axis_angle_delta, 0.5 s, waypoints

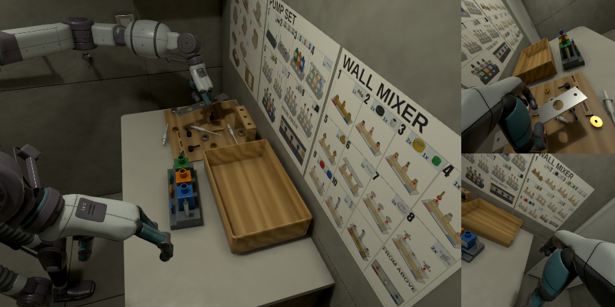R 612 -354 1209, 0 0 -100, 100 0 0, 119, tips 21 -14 152, 30 130 154, 6 130 154. L 777 414 1001, -2 2 -100, -50 87 2, 19, tips 24 -30 134, 26 -84 136, 9 -56 80. Camera 765 -637 1711, 10 72 -69, 99 -11 2

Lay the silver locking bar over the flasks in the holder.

right position: 0.0 0.0 0.0; rotation: -0.49 0.84 -0.23 0.3; thumb: 0.0 0.0 0.0; index: 0.0 0.0 0.0; middle: 0.0 0.0 0.0
left position: -2.3 -12.2 2.1; rotation: -0.05 -0.01 1.00 19.1; gripper: 0.4; thumb: 0.0 -0.6 -0.2; index: 0.1 0.9 -0.3; middle: 0.0 0.0 0.0
